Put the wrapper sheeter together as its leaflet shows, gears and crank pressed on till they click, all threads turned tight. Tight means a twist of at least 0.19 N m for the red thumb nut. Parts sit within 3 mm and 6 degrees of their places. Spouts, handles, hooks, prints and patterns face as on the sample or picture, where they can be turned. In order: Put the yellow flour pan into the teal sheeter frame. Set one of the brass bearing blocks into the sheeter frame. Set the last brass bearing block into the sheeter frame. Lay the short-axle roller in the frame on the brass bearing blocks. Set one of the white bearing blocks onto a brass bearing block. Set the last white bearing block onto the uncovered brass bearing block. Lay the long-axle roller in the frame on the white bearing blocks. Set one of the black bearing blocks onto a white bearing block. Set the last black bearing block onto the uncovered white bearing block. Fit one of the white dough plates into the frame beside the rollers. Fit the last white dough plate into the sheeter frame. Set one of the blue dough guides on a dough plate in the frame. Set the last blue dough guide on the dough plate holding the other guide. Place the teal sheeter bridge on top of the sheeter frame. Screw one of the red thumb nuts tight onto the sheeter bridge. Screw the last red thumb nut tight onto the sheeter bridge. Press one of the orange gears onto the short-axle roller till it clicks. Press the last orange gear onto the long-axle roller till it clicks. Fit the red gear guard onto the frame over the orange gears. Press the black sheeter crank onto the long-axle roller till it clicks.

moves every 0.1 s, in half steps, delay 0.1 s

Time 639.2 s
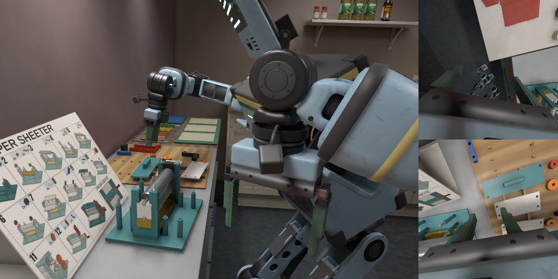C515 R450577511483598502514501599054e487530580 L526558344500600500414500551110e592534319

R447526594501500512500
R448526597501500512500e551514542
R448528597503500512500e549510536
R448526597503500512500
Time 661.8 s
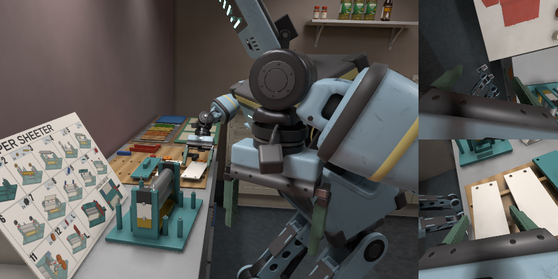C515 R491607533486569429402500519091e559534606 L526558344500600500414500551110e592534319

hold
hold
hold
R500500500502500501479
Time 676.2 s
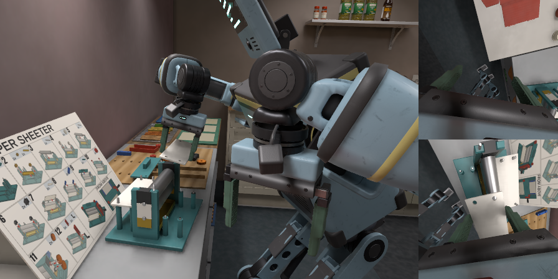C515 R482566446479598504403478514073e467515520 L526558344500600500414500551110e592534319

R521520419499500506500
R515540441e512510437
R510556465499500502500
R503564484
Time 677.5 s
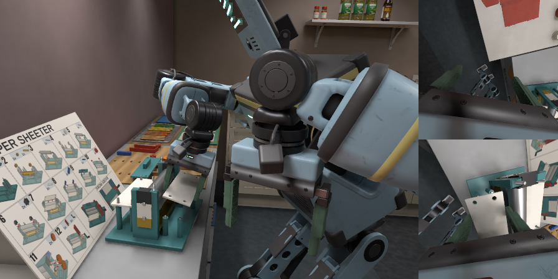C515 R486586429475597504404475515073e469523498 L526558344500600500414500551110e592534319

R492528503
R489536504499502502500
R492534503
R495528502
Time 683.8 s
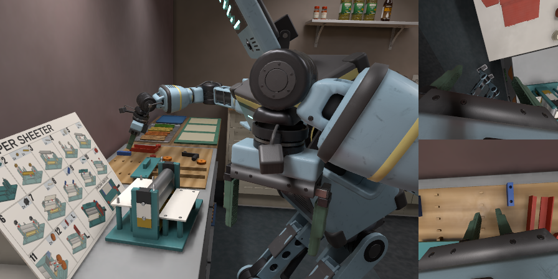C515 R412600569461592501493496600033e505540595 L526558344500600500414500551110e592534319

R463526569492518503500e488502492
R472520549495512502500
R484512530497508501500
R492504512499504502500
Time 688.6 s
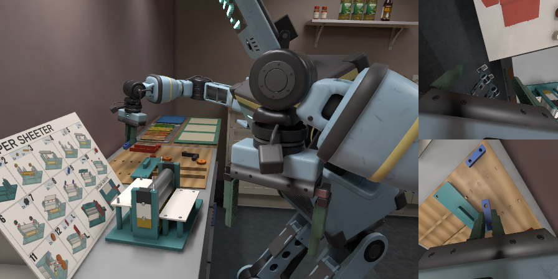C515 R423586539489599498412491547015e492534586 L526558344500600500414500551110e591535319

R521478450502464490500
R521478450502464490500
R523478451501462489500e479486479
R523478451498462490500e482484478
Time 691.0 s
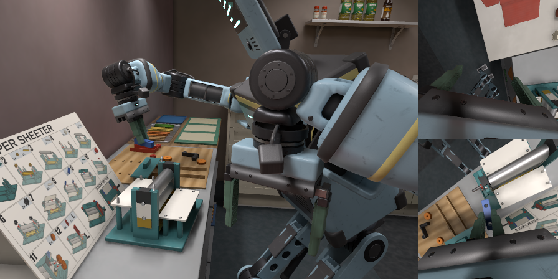C515 R453565474535593494465507407015e468527547 L526558344500600500414500551110e592534319

R518518458487474494500
R515536469491480496500
R509552480495486497500
R504564491496494498500e497526496
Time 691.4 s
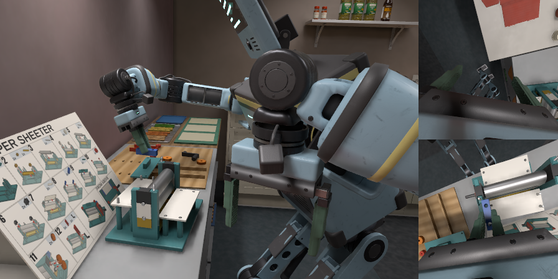C515 R457573465540591494484501401015e466533539 L526558344500600500414500551110e592534319

R502564496
R500550500
R500534500
hold
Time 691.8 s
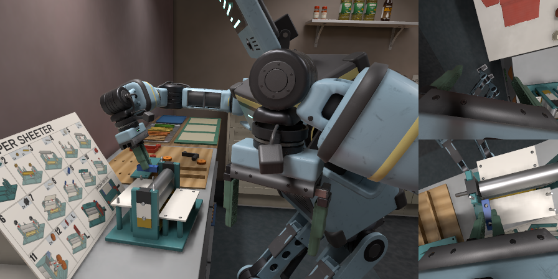C515 R457583465540591493484500401015e465537539 L526558344500600500414500551110e592534319

R502504501
hold
hold
R497502501
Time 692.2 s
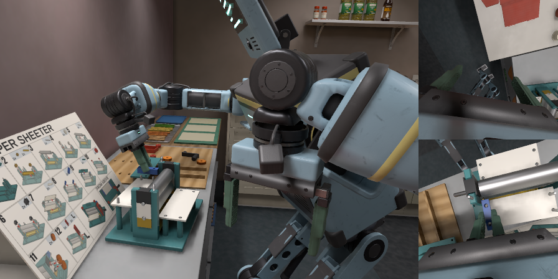C515 R457584465540591493484500401015e466538540 L526558344500600500414500551110e592534319

R496506500
R496508498
R498510499499500502500
R500512500
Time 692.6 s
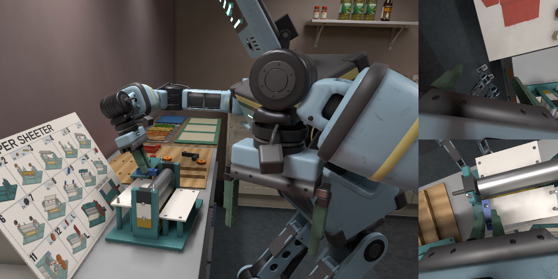C515 R456586465540591493484500401015e465539539 L526558344500600500414500551110e592534319

R500514500
R500514500
R500516500
R500512500
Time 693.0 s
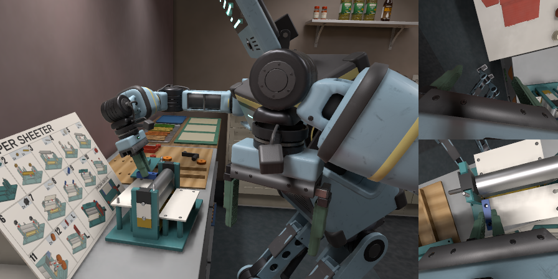C515 R456589465540592493484499401015e466540540 L526558344500600500414500551110e592534319

R500508500
hold
hold
hold
R500500500500500500510
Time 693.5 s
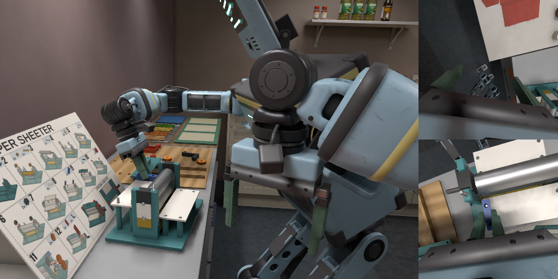C515 R456590465539592493484499401015e466541540 L526558344500600500414500551110e592534319

R500500500500500500506
hold
hold
hold
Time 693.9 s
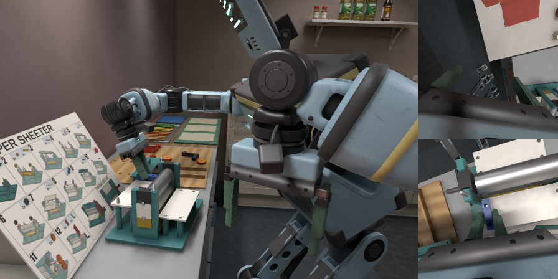C515 R456590465539592493484499401021e466541540 L526558344500600500414500551110e592534319

hold
R500490500
R500476500
R500454500
R497436501
R489430508501498503500
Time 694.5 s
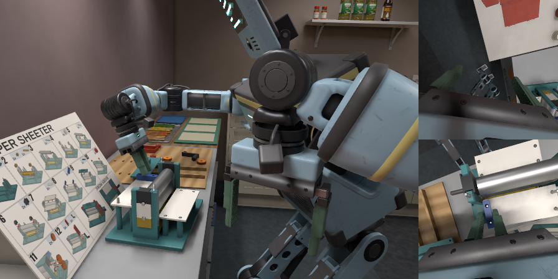C515 R456583465539592493484499401021e466537540 L526558344500600500414500551110e592534319

R477436520502498505511
R459454536501498507500e505466513
R442470552500498509500
R427484565501498512500
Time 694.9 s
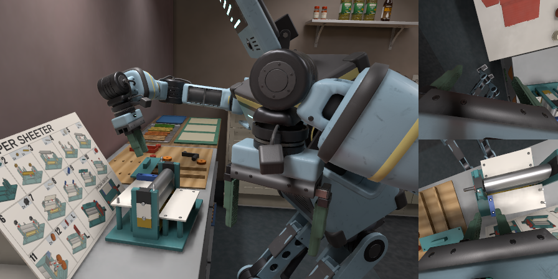C515 R450571470535593494485499401032e466530542 L526558344500600500414500551110e591535319

R420492571502496514500
R420504571501496516500
R425518566501496516500
R432540561503496517500
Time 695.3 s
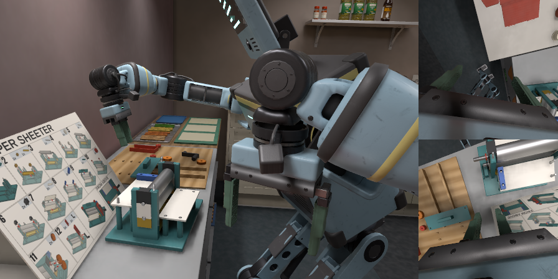C515 R435570484527596495488499401032e468530546 L526558344500600500414500551110e592535319

R437558554504496515500
R443572550502496514500
R445582547501496516500e505526518
R446584545501496516500
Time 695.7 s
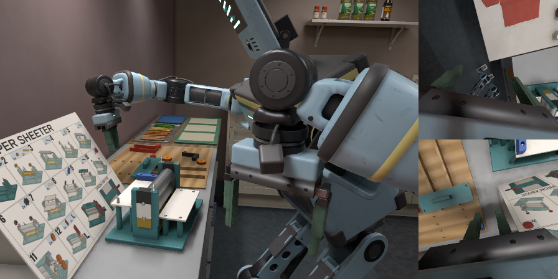C515 R421581496516599498491499400032e468534550 L526558344500600500414500551110e591535319

R447582546501498516500
R454576542502498514500
R459564536503498512500
R468544525502498510500
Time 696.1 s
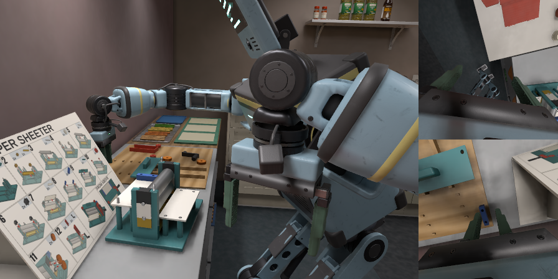C515 R408600507504600499493500400032e469542552 L526558344500600500414500551110e592534319

R482528516501498507500
R492512507
hold
hold
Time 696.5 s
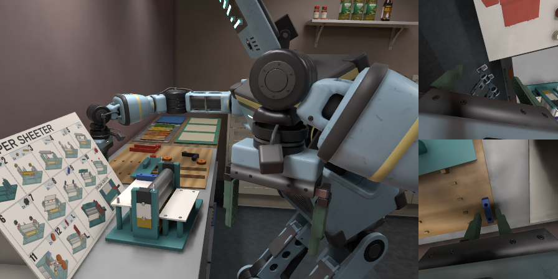C515 R405606510500600500495500400032e469544552 L526558344500600500414500551110e592534319

R498506499
R496512500499500502500
R495522502
R496526503
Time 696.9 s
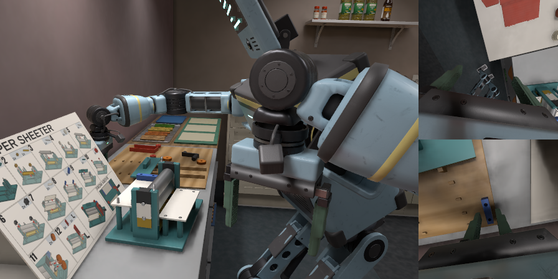C515 R404608510500600500495500400032e469544552 L526558344500600500414500551110e592534319

R498524499
R498516499
R500508500
hold
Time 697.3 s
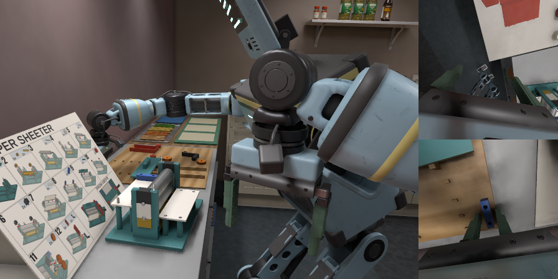C515 R404612510500600500495500400032e469547551 L526558344500600500414500551110e592534319

hold
R500500500500500500478
hold
hold
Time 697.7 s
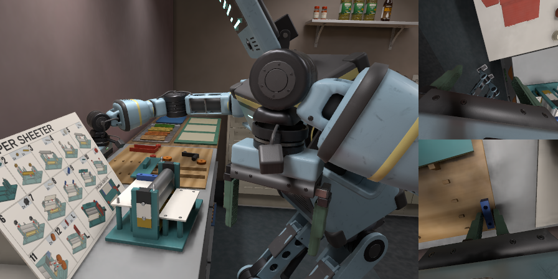C515 R404612510500600500495500400017e469547551 L526558344500600500414500551110e592534319

hold
hold
R500500500500500500495
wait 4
R500492500
R505482498
R518472495
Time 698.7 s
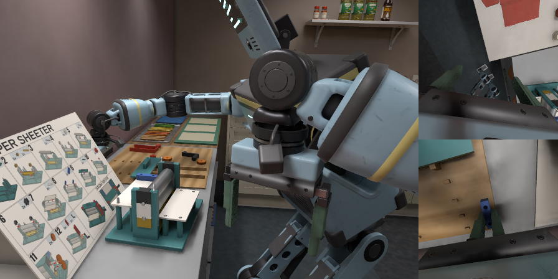C515 R404610510499600500495500400015e469546552 L526558344500600500414500551110e592534319

R533466487
R552462478500502500500
R566460472
R566452469500502500500
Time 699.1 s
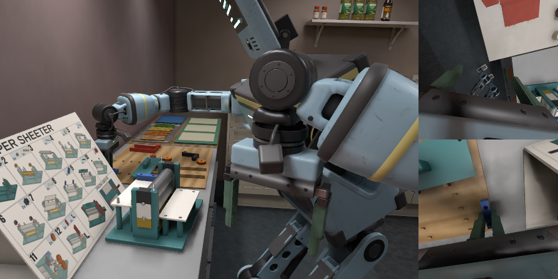C515 R413604507499600500494500400015e471543557 L526558344500600500414500551110e592534319

R556442465501504498500e507470514
R539426463e499460497
R527418462499502497500
R522426453498502499500
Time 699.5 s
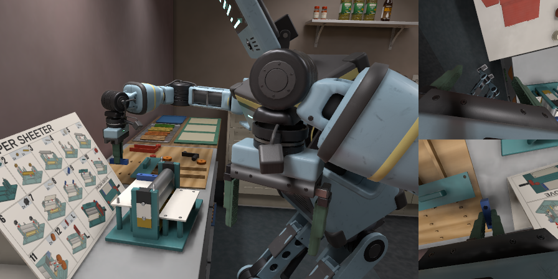C515 R424587498499600500492500400015e472535559 L526558344500600500414500551110e592534319

R523446442501502498500
R526470426501502498500
R530490413500504500500
R534504405
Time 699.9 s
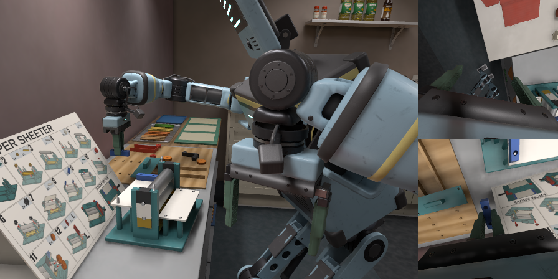C515 R429580485500600500490500401015e470532553 L526558344500600500414500551110e592534319

R535508403500502500500
R535510402
R536512400498504499500e487500425
R536512400e490496418
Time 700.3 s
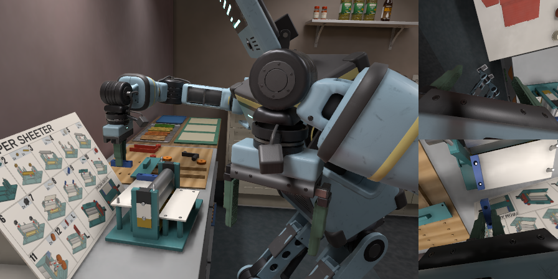C515 R438582461500600500488500401015e465532533 L526558344500600500414500551110e591535319

R535510402500502500500
R535508402500502500500
R535514402500504500500
R531508411
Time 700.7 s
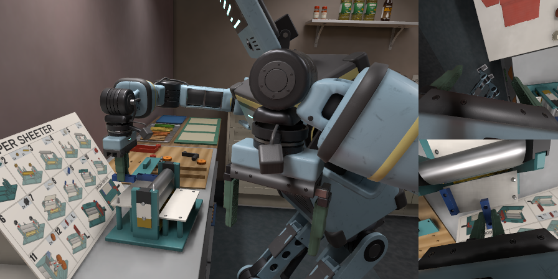C515 R445584442501600500486501401015e464532519 L526558344500600500414500551110e592534319

R526506426
R520506448498502499500
R513504468
R505502485
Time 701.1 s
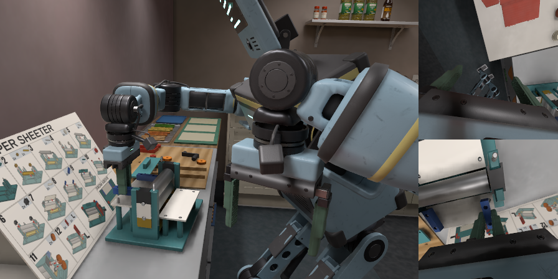C515 R450585427501600500484500401015e467533503 L526558344500600500414500551110e592534319

hold
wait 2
R499502502
R497504501
R496506500
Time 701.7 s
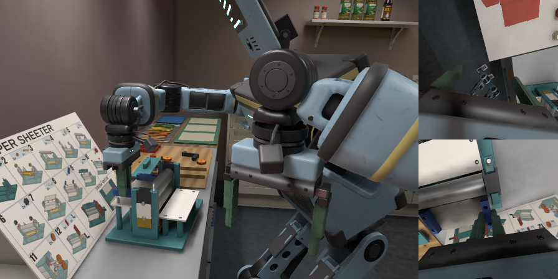C515 R450586427501600500484500401015e467534502 L526558344500600500414500551110e592534319

R497508501
R499512502
R499514502
R500516500
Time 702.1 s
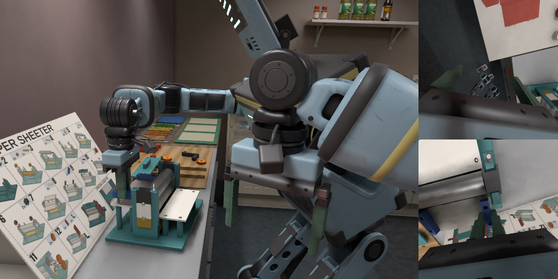C515 R450587427501600500484500401015e467534503 L526558344500600500414500551110e592534319

R501518498
R501512498
R500508500
hold
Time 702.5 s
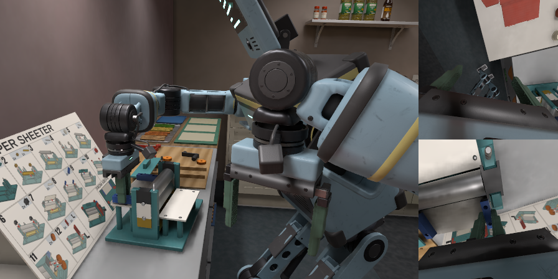C515 R450591427501600500484500401015e466536502 L526558344500600500414500551110e592534319

hold
hold
R502500501500500500510
R502500501500500500506
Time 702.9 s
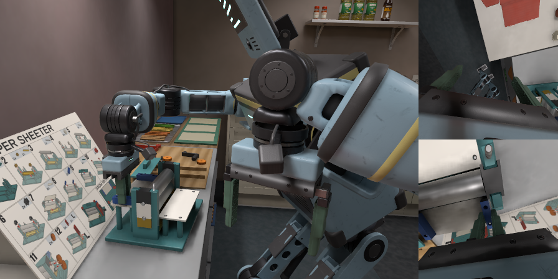C515 R450591427501600500484500401015e466536502 L526558344500600500414500551110e592534319

R500500500
hold
hold
hold
R500488500
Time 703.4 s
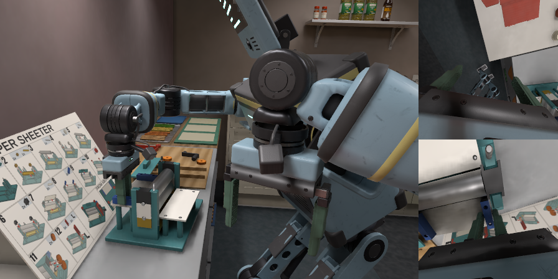C515 R450591427501600500484500401021e466536503 L526558344500600500414500551110e592534319

R500474500
R500452500
R499434502500500500511
R498428513500506500500
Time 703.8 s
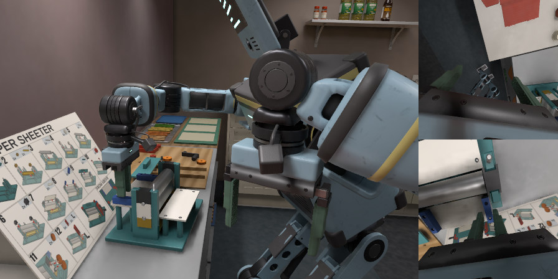C515 R450584427501600500484500401023e467533503 L526558344500600500414500551110e592534319

R497436530500512500500
R496456556500520500500
R493474576500528500500
R492488591500534500500e491490589
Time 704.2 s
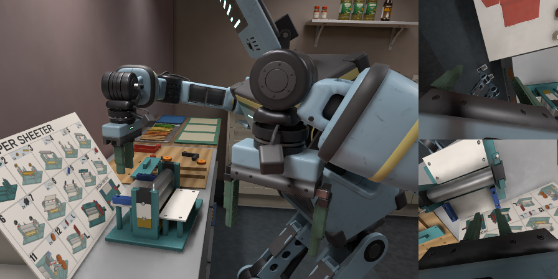C515 R449572436500600499473500404032e466527509 L526558344500600500414500551110e592534319

R491492598501538498500e497492596
R492496600503538499500e502496594
R492496600503538499500e508498595
R490494601500538500500
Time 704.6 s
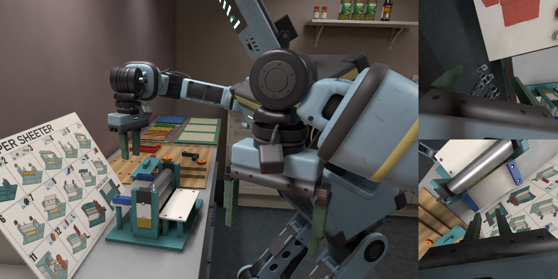C515 R447570459500600500444500417032e466525534 L526558344500600500414500551110e592534319

R490496601500538500500
R492498600503538499500
R493502599503538499500
R491514593500538500500
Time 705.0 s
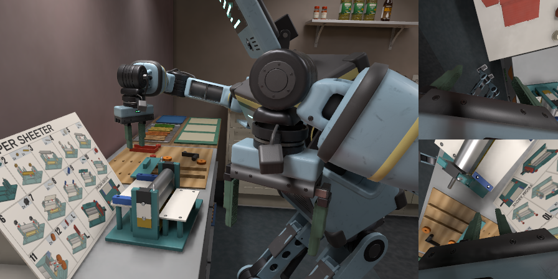C515 R445569481500600500423500437032e471526554 L526558344500600500414500551110e592534319

R492528591500538500500e534512578
R494538588501538498500
R493544585503538499500
R492550582502538501500
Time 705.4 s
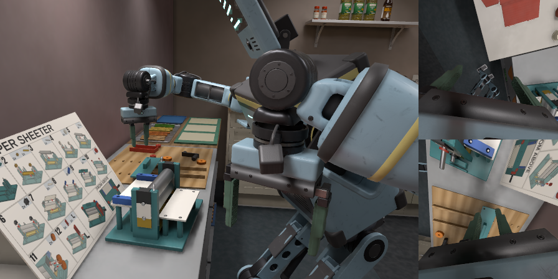C515 R443576499501600500409500458032e476529566 L526558344500600500414500551110e592534319

R494550583500536500500
R493550585500536500500
R494550583500536500500
R493546576502534501500
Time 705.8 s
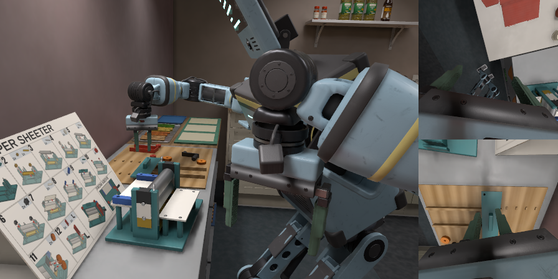C515 R442588519501600499401500488032e488536582 L526558344500600500414500551110e592534319

R493538565502530501500
R496528547500522500500
R497518530500512500500
R499508515500506500500
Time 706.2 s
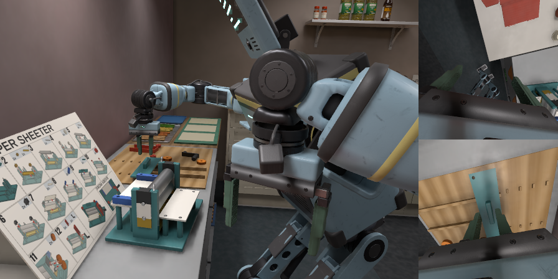C515 R441594530500600500400500505032e493538586 L526558344500600500414500551110e592534319

hold
hold
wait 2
R499506497
R499514497502500501500e498496499
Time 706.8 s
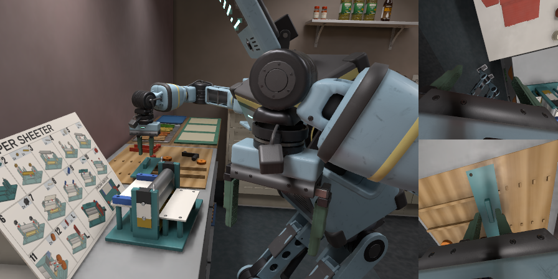C515 R441595531500600500400500506032e494539587 L526558344500600500414500551110e592534319

R498526499
R498534499
R500540500500498500500
R499536502
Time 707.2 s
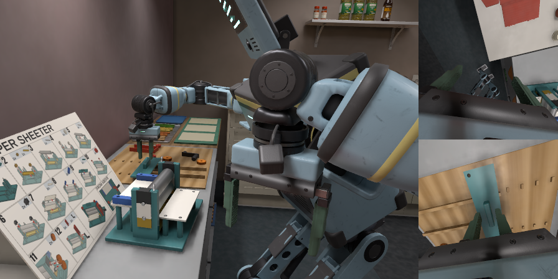C515 R440600530500600500400500506032e493539587 L526558344500600500414500551110e591535319

R500526500
R500514500
R500506500
hold
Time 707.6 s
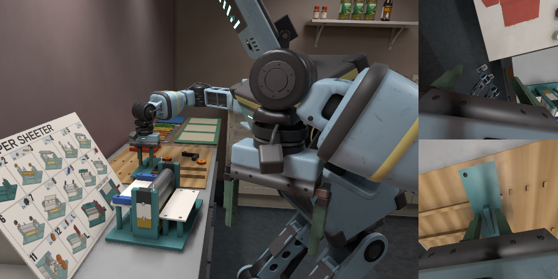C515 R440606530500600501400500505032e493541586 L526558344500600500414500551110e591535319

hold
R500500500500500500477
hold
hold
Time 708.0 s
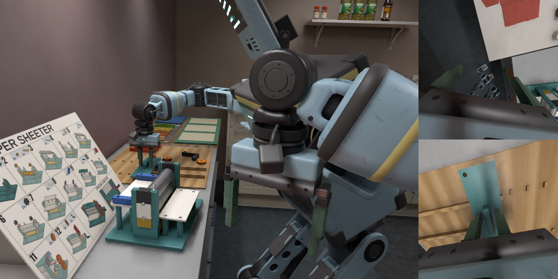C515 R440606531500600501400500505022e493541586 L526558344500600500414500551110e591535319

hold
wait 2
R501490498
R502478496
R503454488
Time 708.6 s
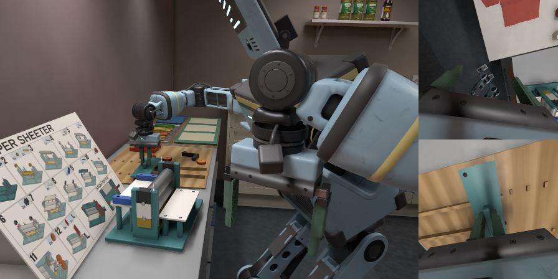C515 R441605530500600500400500505016e493541587 L526558344500600500414500551110e591535319

R506434478500502500500
R509412462
R514404451502502501500e477468478
R518402444502502501500e474462475
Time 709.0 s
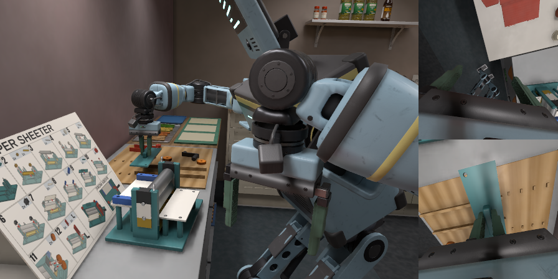C515 R443588523500600500400500507016e490536584 L526558344500600500414500551110e591535319

R518406442500502500500e472462469
R518414438500502500500e471466462
R519424432500504500500e467468458
R524444421e464470450
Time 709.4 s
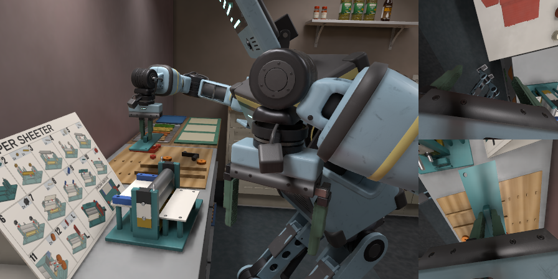C515 R446572511500600500400500509016e486530579 L526558344500600500414500551110e592534319

R527464411500502500500e461474442
R531484402500502500500e457482431
R532496396500502500500e458484425
R534502395500502500500e461482418
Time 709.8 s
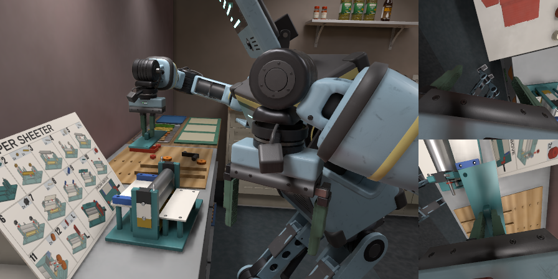C515 R453566488500600500401500511016e475524562 L526558344500600500414500551110e592534319

R534502395500504500500e464488412
R533500394e468490408
R533500394500502500500e475486404
R533502396e481488400
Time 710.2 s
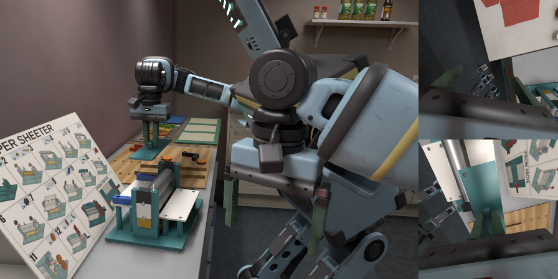C515 R460567468500600500401500513016e469522547 L526558344500600500414500551110e592534319

R532500396500502500500e487490401
R529502405e494492411
R526498417500502500500e500490420
R518500442500502500500
